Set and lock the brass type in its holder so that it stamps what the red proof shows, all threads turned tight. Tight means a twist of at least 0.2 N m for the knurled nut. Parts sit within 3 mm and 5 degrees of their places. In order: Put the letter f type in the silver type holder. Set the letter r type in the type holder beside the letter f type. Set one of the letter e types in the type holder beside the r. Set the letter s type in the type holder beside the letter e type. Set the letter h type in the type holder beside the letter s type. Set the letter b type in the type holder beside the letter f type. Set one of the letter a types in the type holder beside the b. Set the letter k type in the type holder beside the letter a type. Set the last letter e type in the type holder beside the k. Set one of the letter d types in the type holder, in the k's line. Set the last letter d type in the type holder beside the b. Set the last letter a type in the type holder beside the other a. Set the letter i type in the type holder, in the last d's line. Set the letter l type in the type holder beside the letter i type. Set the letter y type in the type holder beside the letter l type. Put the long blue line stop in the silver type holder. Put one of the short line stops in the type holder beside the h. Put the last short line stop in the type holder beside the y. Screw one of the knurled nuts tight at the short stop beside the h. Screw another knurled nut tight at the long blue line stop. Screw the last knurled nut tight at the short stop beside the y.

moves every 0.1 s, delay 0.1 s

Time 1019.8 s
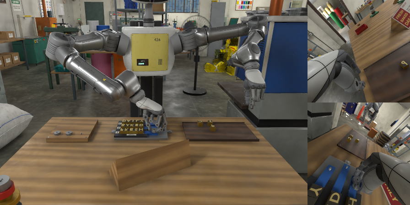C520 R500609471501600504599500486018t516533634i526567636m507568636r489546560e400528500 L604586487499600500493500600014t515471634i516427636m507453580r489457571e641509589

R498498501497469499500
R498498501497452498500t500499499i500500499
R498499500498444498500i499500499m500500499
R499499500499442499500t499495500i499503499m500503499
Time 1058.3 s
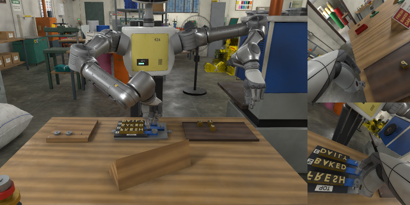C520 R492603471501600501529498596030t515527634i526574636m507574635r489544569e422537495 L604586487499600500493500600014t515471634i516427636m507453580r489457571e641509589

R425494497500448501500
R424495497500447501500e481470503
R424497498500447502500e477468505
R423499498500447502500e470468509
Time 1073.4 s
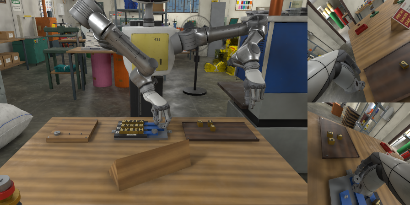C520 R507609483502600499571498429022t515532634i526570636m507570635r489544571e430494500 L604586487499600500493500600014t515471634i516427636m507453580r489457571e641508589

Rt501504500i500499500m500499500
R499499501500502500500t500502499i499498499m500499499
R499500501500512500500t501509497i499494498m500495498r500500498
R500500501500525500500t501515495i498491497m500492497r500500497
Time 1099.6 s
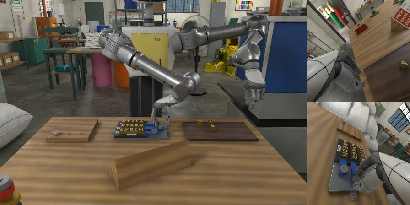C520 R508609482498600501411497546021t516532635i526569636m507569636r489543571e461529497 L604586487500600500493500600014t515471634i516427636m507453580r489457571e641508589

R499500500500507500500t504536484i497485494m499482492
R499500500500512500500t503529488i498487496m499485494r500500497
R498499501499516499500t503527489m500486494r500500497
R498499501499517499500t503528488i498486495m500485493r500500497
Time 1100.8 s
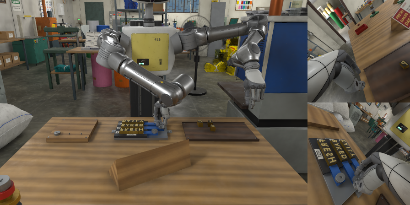C520 R508610482499600502455498589016t516535634i526568635m506567635r489545561e452536495 L604586487500600500493500600014t515471634i516427636m507453580r489457571e641508589

R498499501500517500500t504538481e490503499
R498499502500518499500t504538481
R498499502500518499500t504538481
R498499501500518500500t504538481
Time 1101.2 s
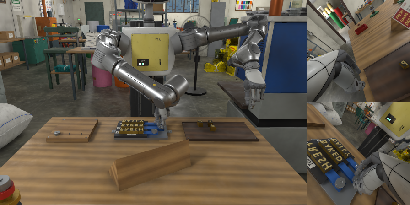C520 R508610482499600502479498598016t516535634i526568635m505567635r489547560e446537494 L604586487499600500493500600014t515471634i516427636m507453580r489457571e641508589

R498499502500517500500t504538481
R498499502500518500500t504538481
R498499502500518500500t504538481
R498499502500518499500t504538481
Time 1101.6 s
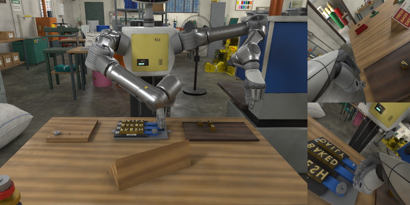C520 R508610482499600502504498600016t516535634i526568635m505567635r489547560e439538494 L604586487499600500493500600014t515471634i516427636m507453580r489457571e641508589

R498499502500518499500t504538481
R498499502500518500500t503538481
R499499502500518500500t503538481
R499499502500518499500t503538482
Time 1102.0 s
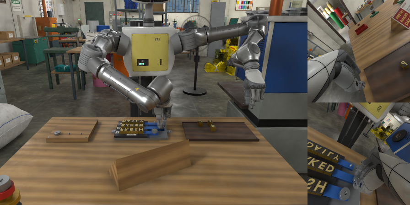C520 R507610482500600502531498595016t516535634i526567634m505567635r489547560e431539494 L603586487500600500493500600014t515471634i516427636m507453580r489457571e641508589

R499499502500517499500t503538482
R499499502500511500500t503538482
Rt503538482
Rt503539481i497484494
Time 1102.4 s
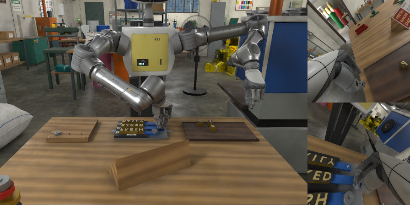C520 R507610482500600502545498589016t516535634i526566634m506567635r489547560e427539494 L604586487500600500493500600014t515471634i516427636m507453580r489457571e641508589

Rt503539481
Rt502530488i497488496m500485494
Rt500511497i499496499m500495498
R500499501500498499500t500499500i500501500m499500500
R500497501499484499500m500501500
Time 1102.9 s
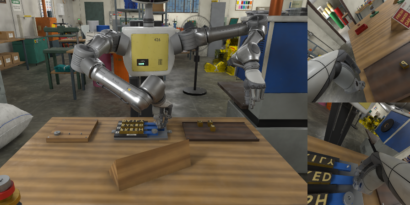C520 R507610482501600502544497590018t516533634i526567635m506568635r489547560e427539494 L604586487500600500493500600014t515471634i516427636m507453580r489457571e641508589

R500494501499469500500i500501500
R500495500500461501500t500500499i500501500m500501500
R500497501500459501500t500498500i500503500m500503500
R500499501500458500500t499493500i499506500m500505500r500499503
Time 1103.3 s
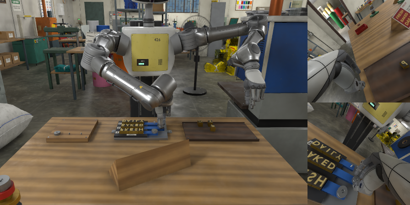C520 R508608482500600502495498600022t516532634i526569635m506570636r489547560e442537494 L604586487500600500493500600014t515471634i516427636m507453580r489457571e641508589

R499499501500461500500t499495500r500499506
R499499501500475501500r500499506
R499498501499490501500m501500500r500499506
Ri500499501r500498504
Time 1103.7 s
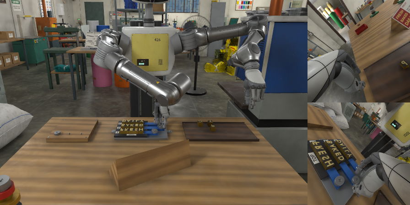C520 R508608482499600502458498591031t515527634i525574635m506574636r489545568e451535495 L604586487499600500493500600014t515471634i516427636m507453580r489457571e641508589

Rt500501501r500498503
R499500501i500500501m500498500r500499502
R499502501t501504500i500497500m500495500
R499504501t501506500i500494500m500495500
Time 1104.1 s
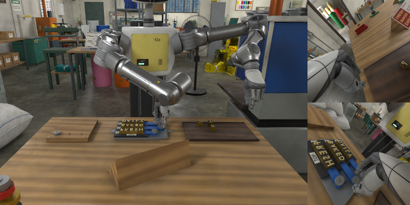C520 R508609482499600502458498591025t515530634i526572636m507570636r489543571e451535495 L604586487500600500493500600014t515471634i516427636m507453580r489457571e641508589

R499503501i500493500m500495500
Rt501504500i500493500m500499500
Rt501507498i499495498m500496498
R498500500500501500500t502523492i498488495m499489495r500500498
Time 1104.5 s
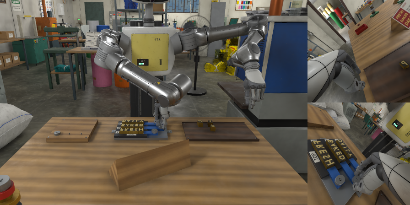C520 R508609482499600502458498591020t515532635i526568636m507569636r489543571e451536495 L604586487500600500493500600014t515471634i516427636m507453580r489457571e641508589

R498500500500505500500t504536483i497481492m499482491r500500497
R498499501500509500500t504534485i497482493m499484492r500500497
R498499501500513500500t504536483i496480492m500482491r500500497
R499499501500516500500t504534484i496481493m500482492r500500497
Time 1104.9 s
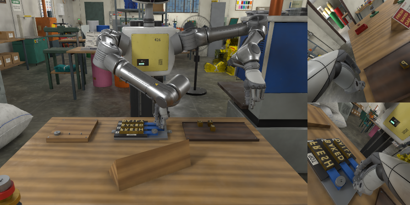C520 R508610482499600502469498595016t516535634i526567635m506567635r489543567e449537495 L604586487499600500493500600014t515471634i516427636m507453580r489457571e641508589

R498499501500518500500t504536483r500500497
R498499501500518499500t504537482i497480492m499481491r500501497
R499499501500518499500t504537482r500501497
R499499501500518500500t504537482r500501497
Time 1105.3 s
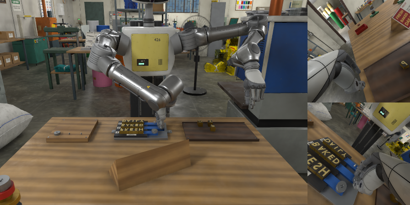C520 R508610482500600502494498600016t516535634i526566635m508568635r489544563e442538494 L604586487500600500493500600014t515471634i516427636m507453580r489457571e641508589

R499499501500518500500t504538482m497480490
R499499502500519500500t504538482i496482493r500501498
R500499502500519499500t504537482m498478490e483500500
R501499501500517499500t504537482i497486494r500502499
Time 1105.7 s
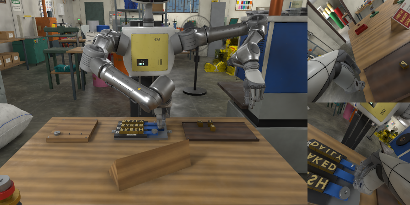C520 R507610482500600502524498597014t516536633i527563634m505569635r489546560e434539494 L603586487500600500493500600014t515471634i516427636m507453580r489457571e641508589

R501498501500511499500t504537482
R501498501t504537482i496486494
Rt504536482m501478489
Rt503536482
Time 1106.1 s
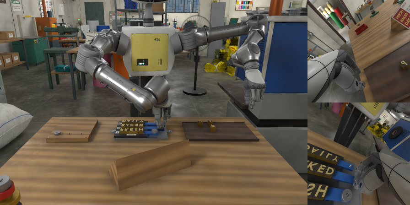C520 R507610482500600503530497596014t516536633i527563634m506569635r489547560e431539494 L604586487500600500493500600014t515471634i516427636m507453580r489457571e641508589

Rt503536482
R501499501499504500500t503536482m498478489
R501499501499507500500t504537482
R501499501500511500500t504536482
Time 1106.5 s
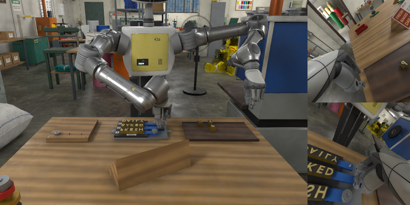C520 R507610482500600502534498594015t516536633i527564634m506569635r489547560e430539494 L604586487500600500493500600014t515471634i516427636m507453580r489457571e641508589

R501499501500513499500t503536482
R501498501500510499500t503536482
Rt503536482m499476488
Rt503535483
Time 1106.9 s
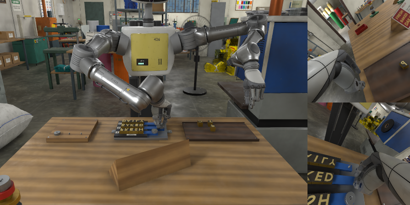C520 R506610482501600503546497589012t516537633i526561634m504569635r489547560e426539494 L603586487500600500493500600014t515471634i516427636m507453580r489457571e641508589

Rt503535483i497488495
R504498500t502527489i498491497m502480491
Rt500509497i499497499m502494498
Rt500499500i500501500m501500500
Rm500501500
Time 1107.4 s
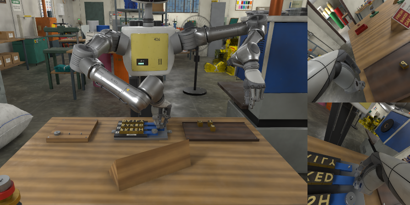C520 R506610482501600503546497589015t516535633i526562634m503570635r489547560e426539494 L603586487500600500493500600014t515471634i516427636m507453580r489457571e641508589

Ri500501500m500501500
Rt500501500m500501500
R503498500499497500500t500499500i499503500m500503500
R503496500499483500500t499495500i500507500m501506500r500499503
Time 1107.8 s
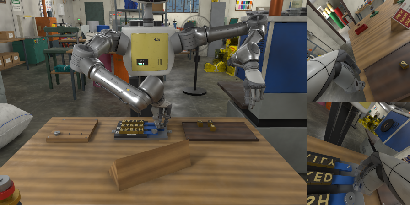C520 R507610482501600502545498589020t516533634i527566635m503572635r489547560e427539494 L604586487500600500493500600014t515471634i516427636m507453580r489457571e641508589

R502494500500468500500t499494500i499508500m502504500r500497506
R501495500500460500500i498508500m503501500r500497507
R500498501500458500500t500498501i499503501m502498500r500498507
R500499501500458500500
